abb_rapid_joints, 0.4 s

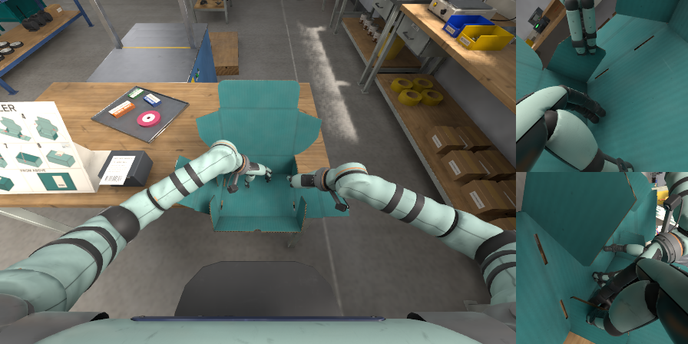R joints 28 52 -48 117 58 -45 -32, 433 -126 857, 59 2 -81, -2 100 0, 0, tips 11 30 104, 17 43 105, 3 43 105. L joints 39 23 -46 90 72 -72 1, 447 1 817, 0 0 -100, -35 94 0, 62, tips 13 -2 105, 17 -76 105, 4 -77 105. Torso joints 287. Base. Head 0 52. Camera 107 -1 1403, 55 0 -84, 0 -100 0
T_ROB_R: MoveAbsJ [28.1,52.5,-48.0,116.7,57.8,-45.0,-31.7], vmax, fine, tool0;
T_ROB_R: g_MoveTo 0.3;
T_ROB_R: Set_thumb [10.5,30.1,103.9];
T_ROB_R: Set_index [17.3,42.9,105.3];
T_ROB_R: Set_middle [3.0,43.0,104.9];
T_ROB_L: MoveAbsJ [39.3,23.0,-45.6,90.1,71.7,-71.7,1.1], vmax, fine, tool0;
T_ROB_L: g_MoveTo 61.6;
T_ROB_L: Set_thumb [12.9,-2.3,104.6];
T_ROB_L: Set_index [17.4,-76.1,105.2];
T_ROB_L: Set_middle [3.7,-76.8,105.4];
Set_torso [287.2];
Set_base [0.0,0.0,0.0];
Set_head [0.0,52.0];

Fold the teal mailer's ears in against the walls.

T_ROB_R: MoveAbsJ [28.7,52.8,-47.9,116.8,58.8,-45.6,-31.3], vmax, fine, tool0;
T_ROB_R: g_MoveTo 15.9;
T_ROB_R: Set_thumb [11.9,21.7,103.8];
T_ROB_R: Set_index [17.3,53.9,105.3];
T_ROB_R: Set_middle [2.8,54.8,104.9];
T_ROB_L: MoveAbsJ [38.9,22.6,-46.1,88.4,72.0,-70.3,-1.8], vmax, fine, tool0;
T_ROB_L: g_MoveTo 62.1;
T_ROB_L: Set_thumb [13.0,-1.9,104.6];
T_ROB_L: Set_index [17.4,-76.4,105.2];
T_ROB_L: Set_middle [3.8,-77.0,105.4];
Set_base [0.1,-0.1,0.0];
Set_head [-0.1,51.9];
